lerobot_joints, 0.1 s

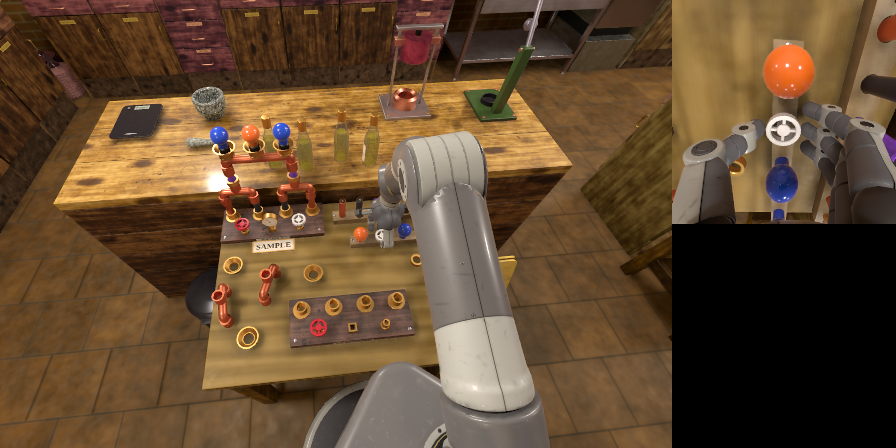R joints -42 59 -9 86 3 42 -22, 560 363 50, 1 1 -100, 79 62 2, 47, tips 0 -38 176, 30 32 178, 0 33 178, -30 36 178. Torso joints 844. Base. Head 32 55. Camera 1 195 922, 48 30 -82, 53 -85 0
{"j1.pos": -42.4, "j2.pos": 58.6, "j3.pos": -9.3, "j4.pos": 85.7, "j5.pos": 3.0, "j6.pos": 41.8, "j7.pos": -22.5, "grip.pos": 31, "thumb_x.pos": 0.0, "thumb_y.pos": -37.9, "thumb_z.pos": 175.9, "index_x.pos": 30.3, "index_y.pos": 32.2, "index_z.pos": 177.8, "middle_x.pos": 0.0, "middle_y.pos": 32.6, "middle_z.pos": 177.9, "ring_x.pos": -30.3, "ring_y.pos": 35.7, "ring_z.pos": 177.7, "t1.pos": 843.8, "forward.pos": 0.0, "left.pos": 0.0, "turn_left.pos": 0.0, "pan.pos": 32.3, "tilt.pos": 55.3}

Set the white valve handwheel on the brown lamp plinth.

{"j1.pos": -42.3, "j2.pos": 58.6, "j3.pos": -9.3, "j4.pos": 85.7, "j5.pos": 3.0, "j6.pos": 41.8, "j7.pos": -22.6, "grip.pos": 26, "thumb_x.pos": 0.0, "thumb_y.pos": -32.8, "thumb_z.pos": 175.9, "index_x.pos": 30.3, "index_y.pos": 30.2, "index_z.pos": 177.8, "middle_x.pos": 0.0, "middle_y.pos": 30.4, "middle_z.pos": 178.0, "ring_x.pos": -30.3, "ring_y.pos": 31.6, "ring_z.pos": 177.7, "t1.pos": 843.9, "forward.pos": 0.0, "left.pos": 0.0, "turn_left.pos": 0.0, "pan.pos": 32.1, "tilt.pos": 55.3}
